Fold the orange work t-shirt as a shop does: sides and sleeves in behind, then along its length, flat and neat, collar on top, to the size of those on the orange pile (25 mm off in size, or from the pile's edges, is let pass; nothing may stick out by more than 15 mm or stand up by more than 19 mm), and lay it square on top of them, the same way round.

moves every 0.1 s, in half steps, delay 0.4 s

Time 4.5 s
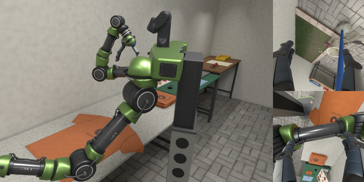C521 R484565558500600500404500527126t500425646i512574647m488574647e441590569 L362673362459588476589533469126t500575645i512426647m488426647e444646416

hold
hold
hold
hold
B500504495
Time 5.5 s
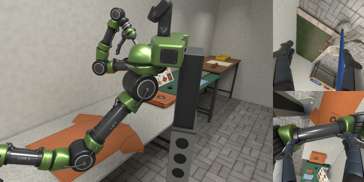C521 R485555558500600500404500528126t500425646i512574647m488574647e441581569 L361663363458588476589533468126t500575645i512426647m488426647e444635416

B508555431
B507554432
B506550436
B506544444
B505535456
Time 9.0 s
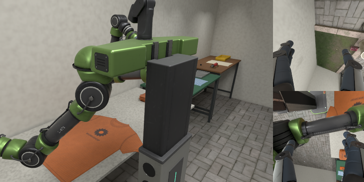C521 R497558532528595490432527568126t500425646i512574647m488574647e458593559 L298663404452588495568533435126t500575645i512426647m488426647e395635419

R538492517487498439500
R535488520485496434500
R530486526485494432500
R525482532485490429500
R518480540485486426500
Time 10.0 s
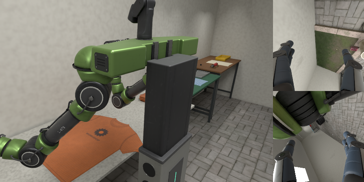C521 R511554540592534479483581556126t500425646i512574647m488574647e476630547 L298663404452588495568533435126t500575645i512426647m488426647e395635419

R459512584470458424500
R450528589468454424500
R441546592465450427500
R436568593461448432500
R433588590456446435500
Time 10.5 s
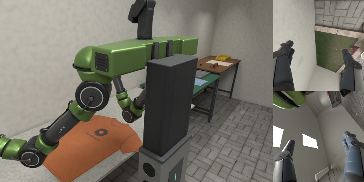C521 R507550555597477499521588543126t500425646i512574647m488574647e494648534 L298663404452588495568533435126t500575645i512426647m488426647e395635419

R431612586450446438500
R433636577445444442500
R437658567439444445500
R447678552435444449500
R456694536429440457500
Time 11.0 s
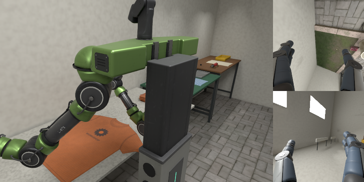C521 R493562575566439543551579534126t500425646i512574647m488574647e518659515 L298663404452588495568533435126t500575645i512426647m488426647e395635419

R456702523417430471500
R451690523408426484500
R446664532406432493500
R449640543412446495500
R458628546417458495500
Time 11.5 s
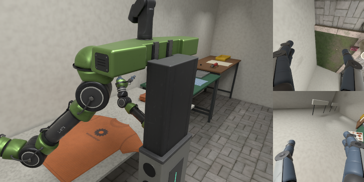C521 R479597589516453587567570525126t500425646i512574647m488574647e544659494 L298663404452588495568533435126t500575645i512426647m488426647e395635419

R473624540422466496500
R486620528422472496500
R500614516423476497500
R511610502422480499500
R518602492425484498500
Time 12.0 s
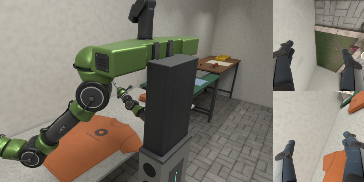C521 R467632597474515595565576506126t500425646i512574647m488574647e552655483 L298663404452588495568533435126t500575645i512426647m488426647e395635419

R523592483428486498500
R525580480434488493500
R527568481441490489500
R528560482448490481500
R530550489456490478500
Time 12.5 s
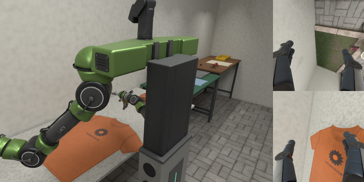C521 R467658597460565565567569472126t500425646i512574647m488574647e543657484 L298663404452588495568533435126t500575645i512426647m488426647e395635419

R535542493463490473500
R538536499470490471500
R538528501472492471500
R540522503475492471500
R540516500477494472500
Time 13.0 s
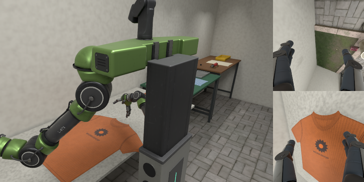C521 R472672593466588533577546456126t500425646i512574647m488574647e536659492 L298663404452588495568533435126t500575645i512426647m488426647e395635419

R540512500478494473500
R538508499480496477500
R535506499482498481500
R533504499483498483500
R530500499486498485500
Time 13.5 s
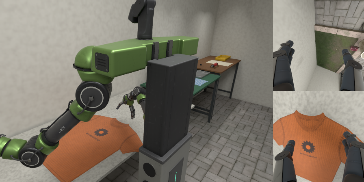C521 R480677593482597516586523454126t500425646i512574647m488574647e532660500 L298663404452588495568533435126t500575645i512426647m488426647e395635419

R525498498489498488500
R521498497491500489500
R517500499494500492500
R511498499
R507498501497500497500
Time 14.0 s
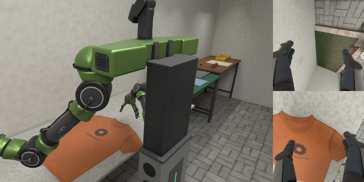C521 R487678593495600504589506454126t500425646i512574647m488574647e530660508 L298663404452588495568533435126t500575645i512426647m488426647e395635419

hold
R503500500
hold
hold
hold
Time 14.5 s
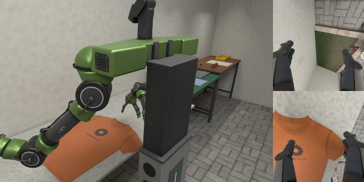C521 R489678592500600500589500454126t500425646i512574647m488574647e529660510 L298663404452588495568533435126t500575645i512426647m488426647e395635419

hold
hold
R504498498
hold
hold
R503500500
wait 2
L507504517500508500500t500499500i500501500m500501500
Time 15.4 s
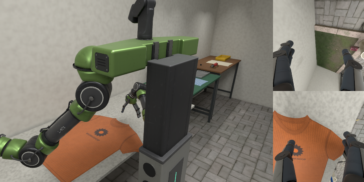C521 R489677592500600500589500454126t500425646i512574647m488574647e529660510 L298663404452588495568533435126t500575645i512426647m488426647e395635419

L512508535501518498500t500498500
L516512551503526497500t500495502i500504502m500504502
L520514557503530497500t500498500i500502500m500502500
L523516559503532497500t500494502i500505502m500505502
L524516561503534497500t500499499i500501499m500501499
L526516562503536497500t500496501i500503501m500503501
L529516565503536497500t500487503i500509502m500509502
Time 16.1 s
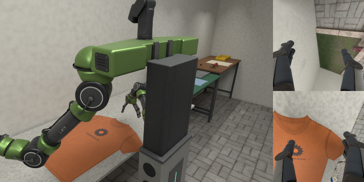C521 R489678592500600500589500454126t500425646i512574647m488574647e529660510 L300665411453588502560533427126t500571646i512429648m488429648e398637421

L533516566503538497500t500499500i500500499m500500499
L536516568503540497500t500492501i500506501m500506501
L539516568501540496500t500505497i500497498m500497498
L542516568501542496500t500498500i500502500m500502500
L544516565500544497500t500486501i500511501m500511501
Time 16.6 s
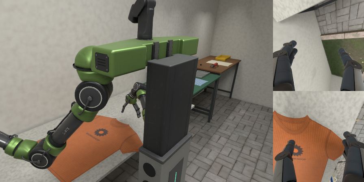C521 R489678592500600500589500454126t500425646i512574647m488574647e529660510 L305669423457589514543533416110t500563648i512435649m488435649e402641424

L547516565500544497500t500501499i500502499m500502499
L551516563498546496500t500498500i500502500m500502500
L554514563498546496500t500507497i500497498m500497498
L558514561498546496500t500498500i500501500m500501500
L560514559498546499500t500502499i500499499m500499499
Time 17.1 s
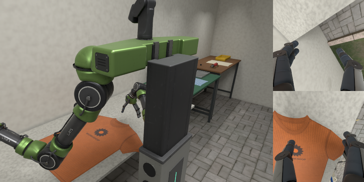C521 R489678592500600500589500454126t500425646i512574647m488574647e529660510 L313673438466590526516533407098t500556648i512441649m488441649e409645427

L561512555498548499500t500497500i500502500m500502500
L562512554496548499500t500488501i500509501m500509501
L565510551496550499500t500501500i500500499m500500499
L566512549496550499500t500491500i500508500m500508500
L567510545496550499500t500504498i500499499m500499499
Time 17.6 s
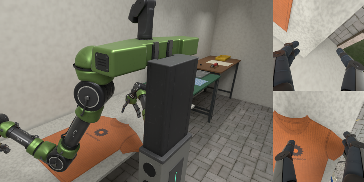C521 R489678592500600500589500454126t500425646i512574647m488574647e529660510 L325676451478591534485531406103t500560647i512440647m488440647e417650430

L568510540494550500500t500496499i500504500m500504500
L568508538494548500500t500503499i500499500m500499500
L568508535493548502500t500500499i500502499m500502499
L566506531493548502500t500497500i500503500m500503500
L567506526493548502500t500498500i500502500m500502500
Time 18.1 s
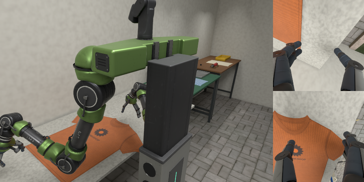C521 R490678592500600500589500454126t500425646i512574647m488574647e529660510 L339679462492593536453528417090t500553646i512446647m488446647e427654431

L567504524492548503500t500495500i500503500m500503500
L565504522492548503500t500489500i500508500m500508500
L564502518492548503500t500497500i500502500m500502500
L561502515492546503500t500491500i500508500m500508500
L559500511492546506500t500503500i500499500m500499500
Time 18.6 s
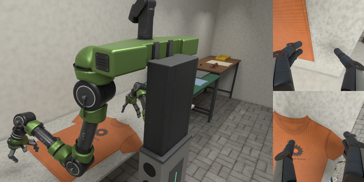C521 R490678592500600500589500454126t500425646i512574647m488574647e529660510 L353680469503595532426523437086t500552646i512449647m488449647e436657430

L559500511492544506500t500502500i500501500m500501500
L556498509492544506500
L553498506492542506500t500499500
L550496503491542508500t500495500i500503500m500503500
L547496504491540508500t500498500
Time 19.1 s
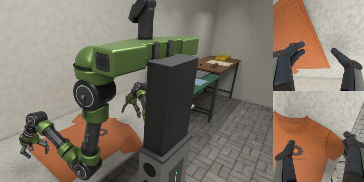C521 R490678592500600500589500454126t500425646i512574647m488574647e529660510 L366681472509597524408517465073t500544646i512455647m488455647e445659428

L546494502491538508500t500493499i500506499m500506499
L544494501492538506500t500499500i500503500m500503500
L543494500493536508500t500495500i500504500m500504500
L538492499493534508500t500501500i500501500m500501500
L537492497492532509500
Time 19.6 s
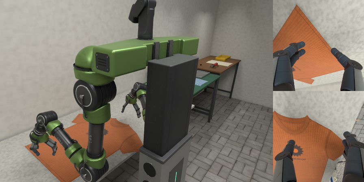C521 R490678592500600500589500454126t500425646i512574647m488574647e529660510 L378681474509599513401510496068t500542646i512458647m488458647e455660424

L534490498492532509500t500501500i500501500m500501500
L532492496492530509500t500499500
L528492498493528508500t500499500
L527492497493526508500t500495500i500503500m500503500
L524492497496524507500t500499500i500501500m500501500
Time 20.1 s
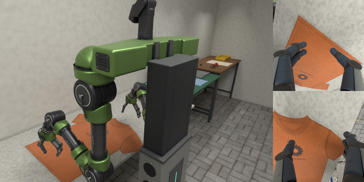C521 R490678592500600500589500454126t500425646i512574647m488574647e529660510 L385679474506600506402505518064t500541645i512460646m488460646e460660420

L517494496498518506500
hold
hold
hold
hold
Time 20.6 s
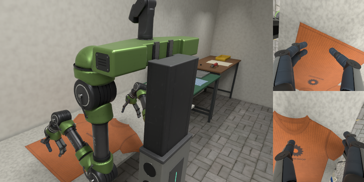C521 R490678592500600500589500454126t500425646i512574647m488574647e529660511 L390678473501600500407500537059t500538646i512462647m488462647e464660416

hold
hold
L503498497
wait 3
R501502498t500503500i500497500m500497500 L501504498
R501508498t500506503i500495502m500495502 L500508497
R501514498500502500500t500503500i500497500m500497500 L500514497
R500516497t500505501i500497501m500497501 L500516497t500499500i500501500m500501500
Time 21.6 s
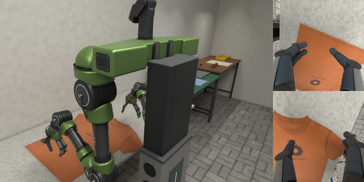C521 R490678592500600500589500454126t500425646i512574647m488574647e529660511 L391677473500600500408500540060t500539645i512462647m488462647e466660415

R500518497502504501500t500516503i500488503m500488503 L501520498
R501520496502504501500t500502499i500498499m500498499 L501522498500502500500
R501524496t500499498i500500498m500500498 L500524497
R500526494500504500500t500496497i500499498m500499498 L500524497t500499500
R498528496500504500500t500501499i500498499m500498499 L500526497
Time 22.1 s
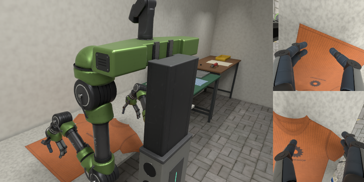C521 R490680592500600500588500453120t500432647i512569648m488569648e529660510 L391680473500600500408500540059t500539645i512462647m488462647e466660414

R498528496500506500500t500503499i500497499m500497499 L503530497
R500528497t500504500i500497500m500496500 L500530497500502500500
R501530496500504500500t500504500i500496500m500496500 L501532496t500499500i500501500m500501500
R501532496500504500500t500504500i500495500m500495500 L500532497t500499500
R500532494500506500500t500504500m500496500 L500532497500502500500t500500499
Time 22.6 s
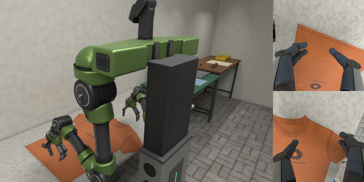C521 R489686592500600500587500450109t500436646i512562647m488562647e530660506 L391686473500600500409500541058t500538646i512463647m488463647e468660413

R500532494t500504500i500496500m500496500 L500532497t500501500
R498532496502506501500t500504500i500495500m500495500 L500532497t500501500
R498532496t500504500i500495500 L501532498500502500500t500500501
R500532494500504500500t500508500i500495500m500495500 L501532498t500499500
R501530496501504498500t500504500i500495500m500495500 L501532498
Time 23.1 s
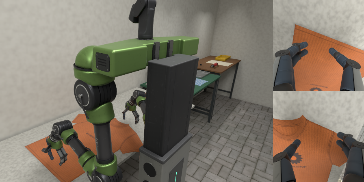C521 R489692591500600500585500448098t500442646i512557647m488557647e531660504 L390692472500600500409500542057t500537645i512463647m488463647e470659412

R501530496501506498500t500504500i500495500m500495500 L500530497i500501500m500501500
R500528497t500504500i500495500m500495500 L500528497500502500500
R500526497500504500500t500504500i500495500m500495500 L500528497
R500524497502504501500t500504500i500495500m500495500 L500526497
R501524496t500505500i500495500m500495500 L500524497502502501500t500499500i500501500m500501500
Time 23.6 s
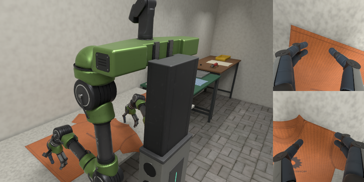C521 R489699590500600500583500445084t500449646i512550647m488550647e532660501 L390699472500600499410500543057t500537645i512463647m488463647e471659411

R501522496500504500500i500495500m500495500 L501522498
R501520496t500508500i500495500m500495500 L501520498
R500516497500502500500t500505500i500495500m500495500 L501518498
R500514497500502500500t500505500i500495500m500495500 L500514497
Ri500498500m500497500
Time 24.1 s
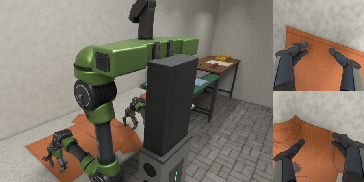C521 R488705590500600500582500442071t500455646i512543647m488543647e533660499 L390705472500600500410500544055t500537645i512464647m488464647e472659410

Rt500514498i500490499m500490499 L501504498
R501500498t500504500i500497500m500497500
Rt500512498i500490499m500490499
Rt500495500i500503500m500503500
hold
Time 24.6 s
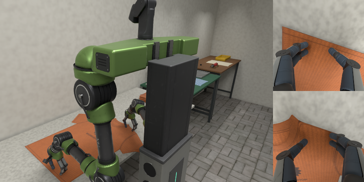C521 R488708590500600500581500441053t500465645i512535646m488535646e533660499 L390708472500600500410500544055t500536645i512465647m488465647e473659410

Rt500493501
hold
R501500498 L501502498
R501504498 L501504498
R501506498 L501508498
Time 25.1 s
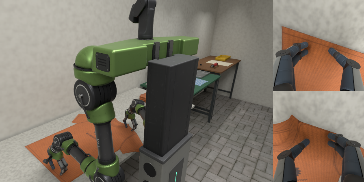C521 R488708590500600500581500441050t500466645i512534646m488533646e533660499 L390708472500600500410500544055t500536645i512465647m488465647e472659410

R501506498 L501508498
R501506498 L501508498
R501506498 L501508498
R501506498 L501508498
R501506498 L501508498
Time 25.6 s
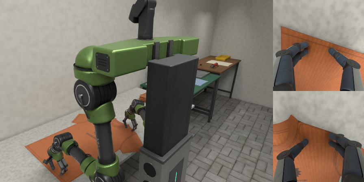C521 R488709590500600500581500441054t500464645i512535646m488535646e533660499 L390709472500600500410500544055t500536645i512465647m488465647e472659410

R501506498 L501510498
R501506498 L501510498
R501508498 L501512498
R500508497 L501510498
R500508497500500500500 L501508498
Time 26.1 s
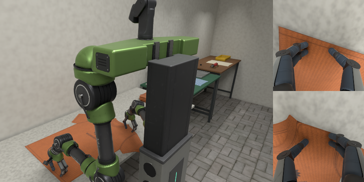C521 R488711590500600500581500441054t500464645i512535646m488535646e533660499 L390711472500600500410500544054t500536645i512465647m488465647e473659410

Rm500501501 L501506498
R501506498 Lt500501500
Ri500500501
hold
Rt500499500
Lt500500501
Rm500501501
L501506498498500499500
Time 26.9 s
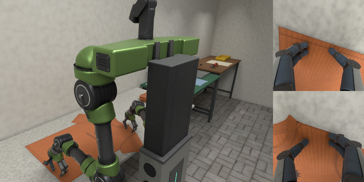C521 R488711590500600500581500441053t500464645i512535647m488535646e533660498 L390711472500600500410500544055t500536645i512465646m488465646e472659410

R500506500497500497500 L501508498498500496500
Rt500502500i500498500m500498500 Lt500497499i500502500m500502500
Rt500508499i500493499m500494499 L501506498498500496500t500490498i500507499m500507499
R501504498500500497500t500514497i500489498m500489498 Lt500484496i500512498m500512498
Rt500514497i500489498m500489498 L501506498t500484497i500512498m500512498
R501504496i500492499m500491499 L501506498i500509499m500509499
R500504497t500504500m500495500 Lt500496500
